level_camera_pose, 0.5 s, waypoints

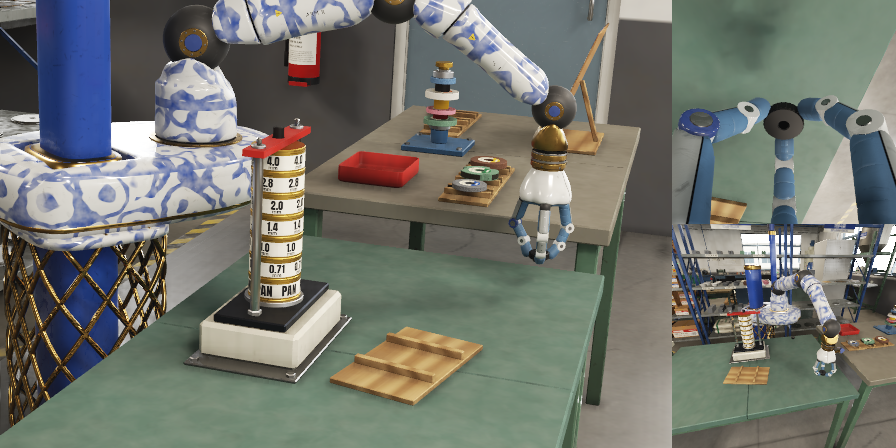R 377 567 1847, 0 100 0, 78 0 -63, 29, tips 0 -22 147, 19 11 146, -21 12 147. Base. Camera 1384, 1 28 96, 100 -4 0
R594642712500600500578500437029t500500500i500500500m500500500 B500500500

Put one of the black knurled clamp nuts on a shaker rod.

R594642712499600500578500437015t500508496i492495496m510493496 B492498486
